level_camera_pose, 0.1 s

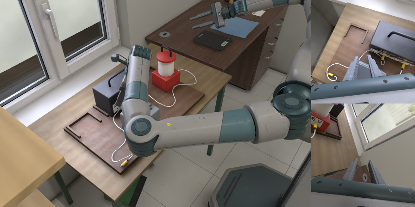R 202 761 1449, -90 40 17, -18 -70 69, 39. L -169 813 875, -40 92 7, 16 -1 99, 32. Base. Camera 1741, -1 69 72, 100 2 0
R550690612410540517482430569039 L458703469460592507516499599032 B500500500

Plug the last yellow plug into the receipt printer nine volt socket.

L455704457458591497494500600032
